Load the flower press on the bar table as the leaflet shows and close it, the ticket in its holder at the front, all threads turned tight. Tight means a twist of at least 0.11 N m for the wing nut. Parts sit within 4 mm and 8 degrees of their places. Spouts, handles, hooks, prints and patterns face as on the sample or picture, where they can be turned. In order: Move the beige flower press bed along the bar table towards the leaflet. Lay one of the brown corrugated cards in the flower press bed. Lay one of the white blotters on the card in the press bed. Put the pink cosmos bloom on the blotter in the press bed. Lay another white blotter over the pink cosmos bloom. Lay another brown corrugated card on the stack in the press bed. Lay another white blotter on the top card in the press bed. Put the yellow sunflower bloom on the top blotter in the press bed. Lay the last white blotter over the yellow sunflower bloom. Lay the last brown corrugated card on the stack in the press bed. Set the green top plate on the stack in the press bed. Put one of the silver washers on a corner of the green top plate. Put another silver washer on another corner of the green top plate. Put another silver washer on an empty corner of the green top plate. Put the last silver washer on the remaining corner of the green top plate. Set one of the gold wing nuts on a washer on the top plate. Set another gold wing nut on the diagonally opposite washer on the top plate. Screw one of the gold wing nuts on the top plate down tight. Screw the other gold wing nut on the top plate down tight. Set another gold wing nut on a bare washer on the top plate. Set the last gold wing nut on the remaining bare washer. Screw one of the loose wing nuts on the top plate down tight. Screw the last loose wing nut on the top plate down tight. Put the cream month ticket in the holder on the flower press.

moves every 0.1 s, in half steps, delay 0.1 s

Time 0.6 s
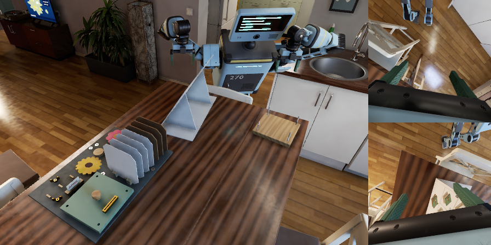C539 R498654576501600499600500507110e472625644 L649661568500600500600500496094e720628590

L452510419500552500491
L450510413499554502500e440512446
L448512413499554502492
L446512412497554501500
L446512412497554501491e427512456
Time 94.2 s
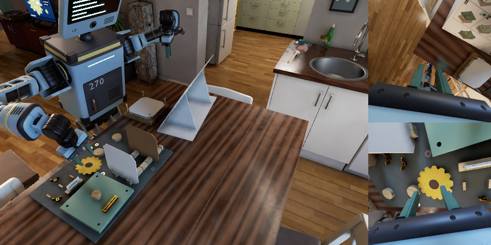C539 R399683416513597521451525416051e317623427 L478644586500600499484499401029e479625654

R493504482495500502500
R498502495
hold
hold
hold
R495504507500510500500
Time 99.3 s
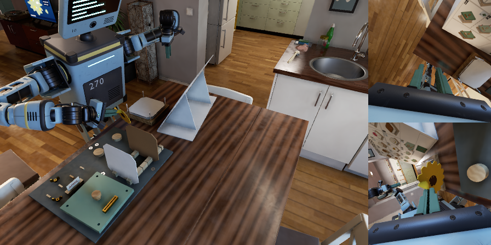C539 R424661472550548572473588460003e318628427 L478644586500600499484499401029e479625654

R545502598
R546504596
R548504597500498500500
R548504597
R548506597
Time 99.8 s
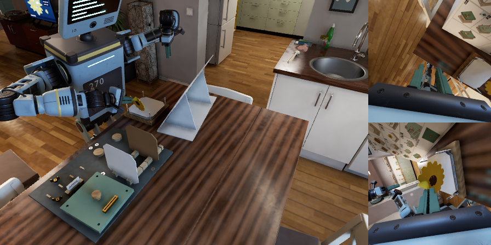C539 R437662499549548572474588459003e339620426 L478644586501600499484499401029e479625654

R544508586499500502500
R534510569
R520518539
R503532508
R491544485
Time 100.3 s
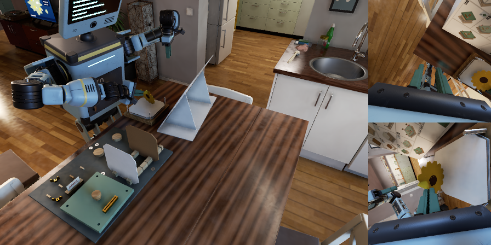C539 R446665517549549572474587459003e360613432 L478644586500600499484499401029e479625654

R484550476
R484550476
R486544481
R491538485
R494532489
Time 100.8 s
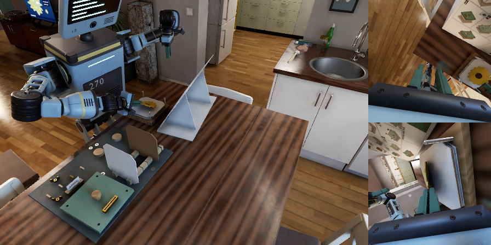C539 R442678511549549572474587459003e357623428 L478644586500600499484499401029e479625654

R495522491
hold
hold
hold
R498498499
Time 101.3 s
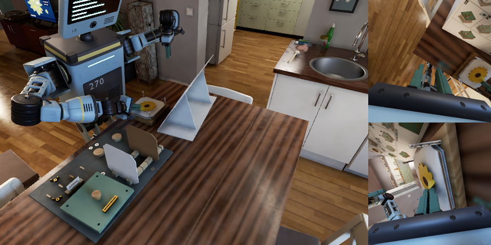C539 R441682510549549572474587459003e356627427 L478644586501600499484499401029e479625654

R496498500500500500510
hold
hold
hold
hold
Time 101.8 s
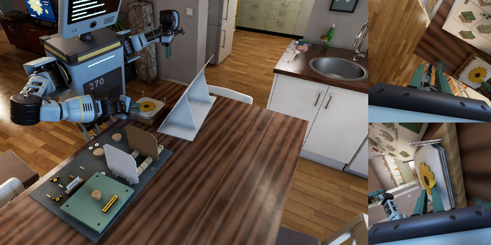C539 R441682510549549572474587459013e356626427 L478644586500600499484499401029e479625654

R496498494
R492498488
R489500485
R487500484
R490498487
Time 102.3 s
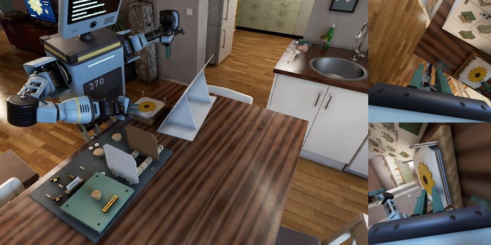C539 R439682507549549572474587459013e353627427 L478644586500600499484499401029e479625654

R495496491
R498498495
hold
hold
hold
R500486500
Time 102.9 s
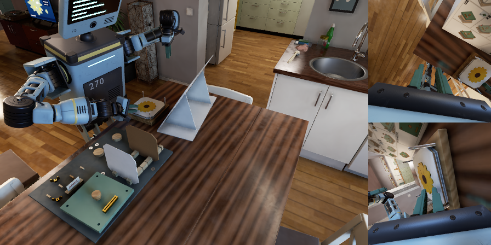C539 R438681506549549572474587459013e350628426 L478644586500600499484499401029e479625654

R500468500
R501442498e489460504
R501422492e483448508
R501420472493498506500e475444509
R503428447485498509500
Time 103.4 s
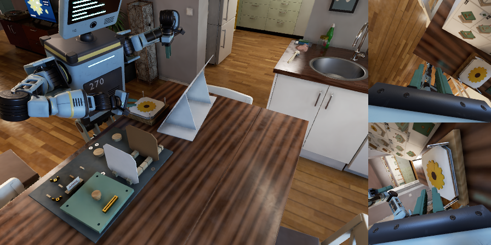C539 R438669505549549572473587459013e347620427 L478644586500600499484499401029e479625654

R503448421479498513500
R505464402476498516500
R506472394473498517500
R506474394472498519500
R506476394472500519500e513464516
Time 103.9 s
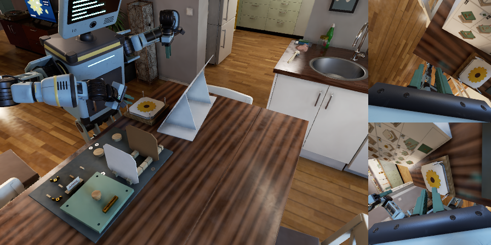C539 R439655482540568561464574443013e342608430 L478644586500600499484499401029e479625654

R507480392471498516500e523464518
R506482389471498516500
R506486389472498519503
R507488388471498518500
R507494388471498518500
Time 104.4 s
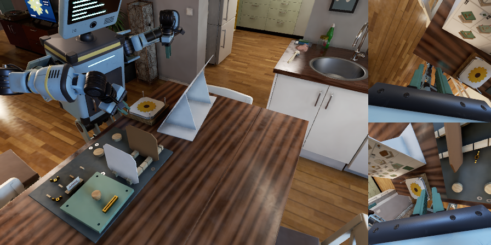C539 R440649453527587542454550426016e348600434 L478644586501600499484499401029e479625654

R507498388471498518500
R508500386471498518500e559508514
R508502386471498516500
R508504386471498516500
R506506394474498515500
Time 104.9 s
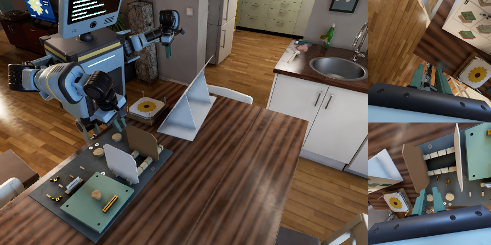C539 R441647422511598518450521416016e362600438 L478644586501600499484499401029e479625654

R507510407477498512500
R506516435483498510500
R502520464486498507500
R501516483
hold
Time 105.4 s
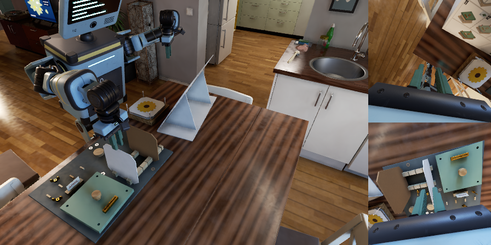C539 R442649401500600500450501414016e378606443 L478644586500600499484499401029e479625654

hold
hold
hold
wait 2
R502502501
hold
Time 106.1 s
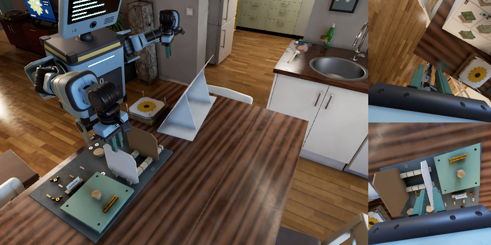C539 R442650400500600499450499414016e378607443 L478644586500600499484499401029e479625654

hold
hold
R498506504
R496512509
R493524512
R493532512
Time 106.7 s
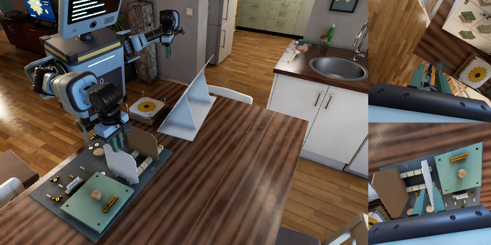C539 R442652401500600499450499413016e376606442 L478644586500600499484499401029e479625654

R495528507
R497520503e488512488
hold
hold
hold
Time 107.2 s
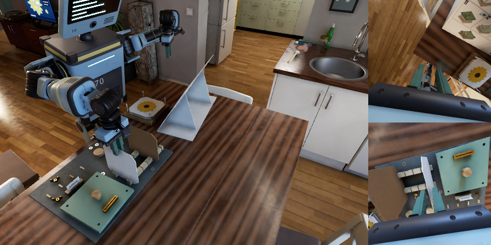C539 R441658403500600499450499414016e371608439 L478644586501600499484499401029e479625654

R502502501500500500497
R500500500500500500496
R500500500500500500497
hold
R500500500500500500497
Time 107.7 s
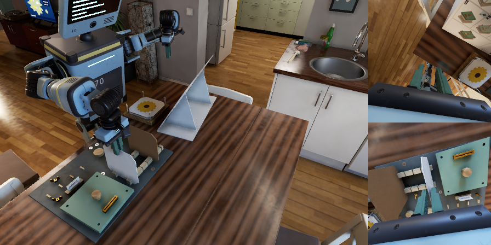C539 R441658403500600499450499414010e372608439 L478644586500600499484499401029e479625654

hold
R500500500500500500497
hold
hold
hold
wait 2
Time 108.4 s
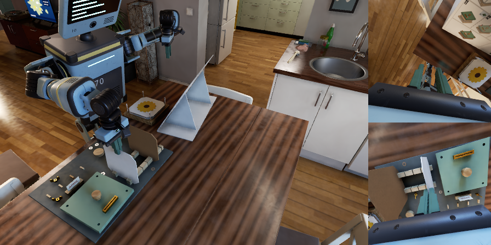C539 R441658403500600499450499414001e372608439 L478644586500600499484499401029e479625654

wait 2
R500484500
R497468501
R492448508
R483438519504498502500
R467448542509496504500
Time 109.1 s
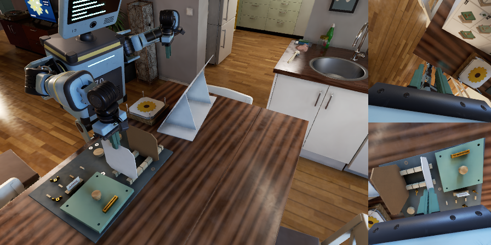C539 R439649404500600499450500413001e371605440 L478644586500600499484499401029e479625654

R449470563513496506500
R440480579517496507500
R437480591521498507500e428478486
R444482600526502505500e433484489
R452484608530504502500e439492489
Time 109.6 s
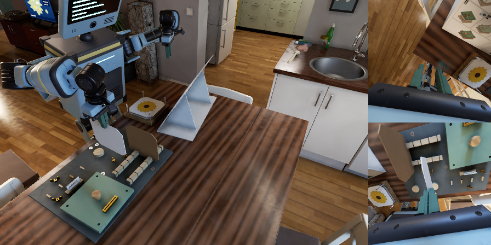C539 R425641424495599514452510413001e356598437 L478644586500600499484499401029e479625654

R465484611534504497500
R481490616536506492500
R501500616535506484500
R518504616536504476500
R532512614536502472500e478528484
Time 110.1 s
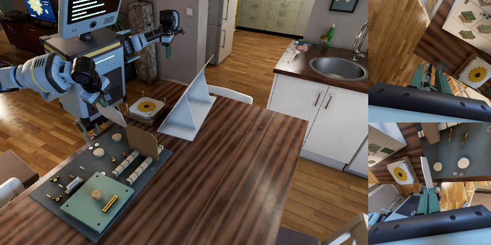C539 R420639455505590543451540422001e341599434 L478644586500600499484499401029e479625654

R542518609533502468500e490526487
R548526606532502466500
R550530602532500466500
R548540592533500468500
R548542586531502472500
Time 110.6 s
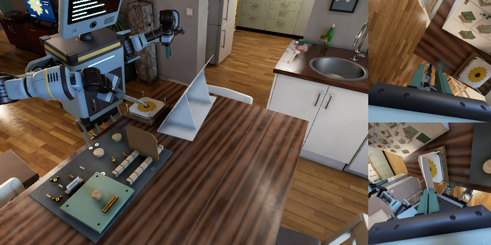C539 R432646484529568567469573439001e340608430 L478644586501600499484499401029e479625654

R545546578529506478500
R539546571525508482500
R528538551517506490500
R517524531511504496500e522518501
R509514515505502498500e511506500
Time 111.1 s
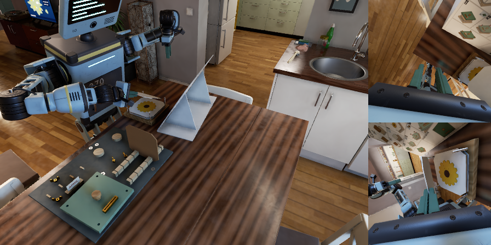C539 R442657502541547578479588457001e348621427 L478644586501600499484499401029e479625654

hold
hold
hold
R501512503
R501528503
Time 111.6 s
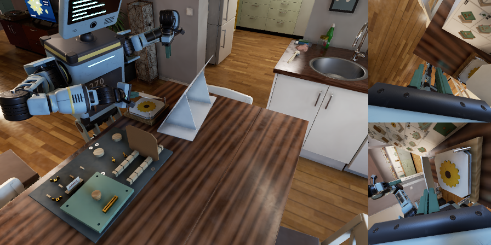C539 R442658503542546578480589459001e350621427 L478644586501600499484499401029e479625654

R503542508
R504548511
R506540511501502498500
R506524511501502498515
R503510508500500500500
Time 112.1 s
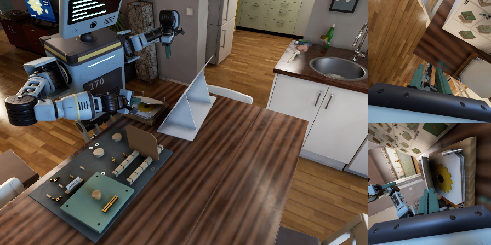C539 R444669505543545578480589459001e353626427 L478644586500600499484499401029e479625654

hold
hold
R500500500497500501500
R500504500489500506500
R499508497480500511500
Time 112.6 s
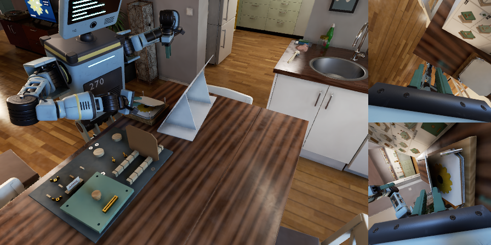C539 R444670506542547578479588458016e354626427 L478644586501600499484499401029e479625654

R495522491477500512500
R492538483478500510500
R491546481486500507500
R492544483
R493536486
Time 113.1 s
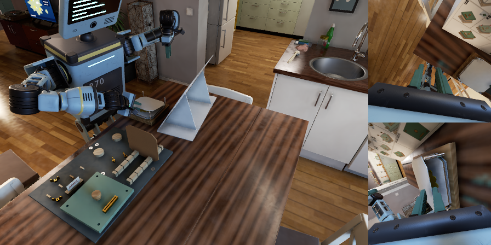C539 R442678503537563568472578444016e358617430 L478644586500600499484499401029e479625654

R494528489
R494518489
R495512487
R494504484
R491500485
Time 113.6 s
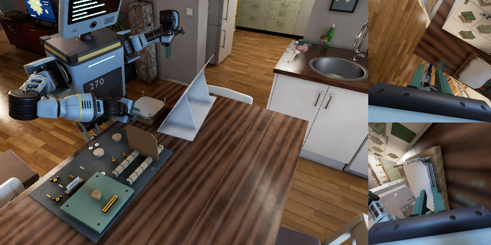C539 R440684499537563568472578444016e356622428 L478644586501600499484499401029e479625654

R493500491
hold
hold
hold
R500486500
R501468498
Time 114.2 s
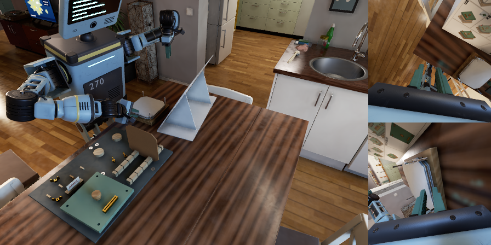C539 R439684497537563568472578444016e354622428 L478644586500600499484499401029e479625654

R503444493
R506428481497500501500e485456509
R514428456486500507500e493438517
R521438431472500514500e507432525
R525452415466502518500
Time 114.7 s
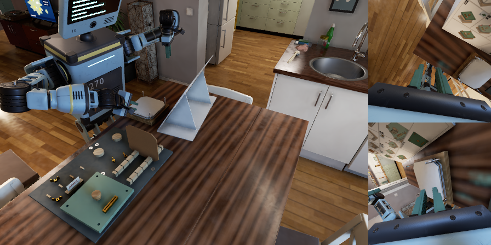C539 R441669492536567565470575440016e351612430 L478644586501600499484499401029e479625654

R530456409466502518500
R530462404468502519500
R529464401468502519500
R530466400466502518500
R532472399466502518500
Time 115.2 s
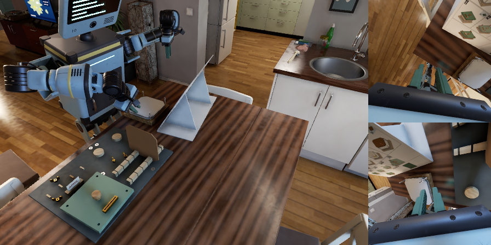C539 R448656467523588541458547422016e359599437 L478644586500600499484499401029e479625654

R533478397466502518500
R531484396466502518500
R529490401466502518500
R525498411469502517500
R519500434477500512500e554530521
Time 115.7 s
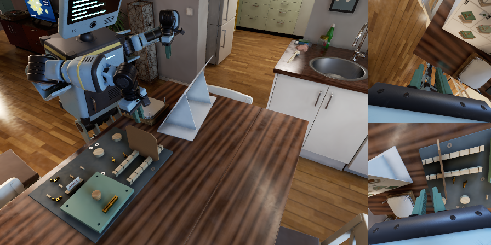C539 R456650439507599511451513414016e376597447 L478644586501600499484499401029e479625654

R513504460485500509500e537530511
R506506481491500505500e519516506
hold
hold
R500500500
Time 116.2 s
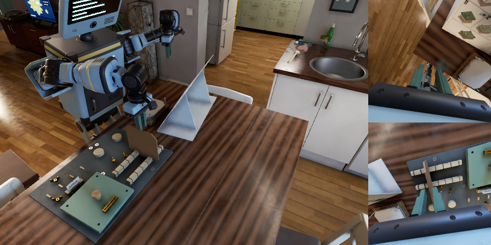C539 R459650429500600499450499413016e385602451 L478644586501600499484499401029e479625654

R498502499
R496508500
R494514504
R491524507
R489532506
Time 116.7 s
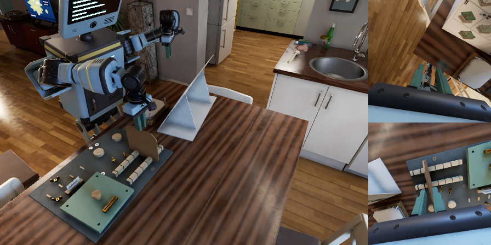C539 R458652430500600499450499413016e383602450 L478644586500600499484499401029e479625654

R492532503
R497522501
R499510502
hold
R500500500
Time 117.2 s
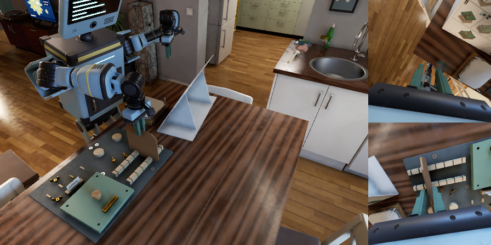C539 R457658431500600499450499413016e381603447 L478644586500600499484499401029e479625654

R500500500500500500497
hold
hold
R500500500500500500497
hold
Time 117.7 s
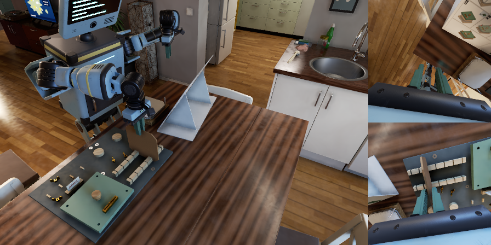C539 R457658431500600499450499413013e381603447 L478644586500600499484499401029e479625654

R500500500500500500497
hold
R500500500500500500497
hold
hold
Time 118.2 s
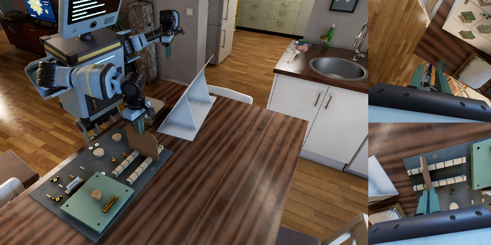C539 R457658431500600499450499413002e381603447 L478644586500600499484499401029e479625654

R500488500
R500472500
R499452508501500498508
R495438522503500497500
R492440549517498490500
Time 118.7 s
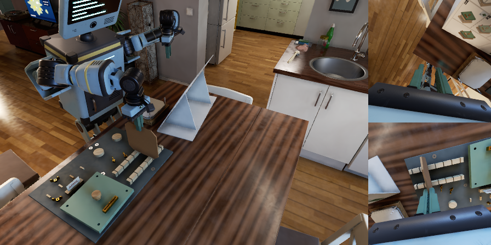C539 R457652431500600499450499413002e380601448 L478644586500600499484499401029e479625654

R486450574530498485500
R481458590536498481500
R480464598539500480500
R479474604540500478500e437498469
R480486609543498477500
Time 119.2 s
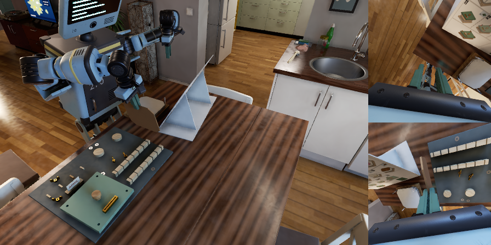C539 R453639451515596524453528416003e368596443 L478644586500600499484499401029e479625654

R478500608543498477500
R478516603542498479500
R479528600541498481500
R481538596539498480500
R480544592537498479500
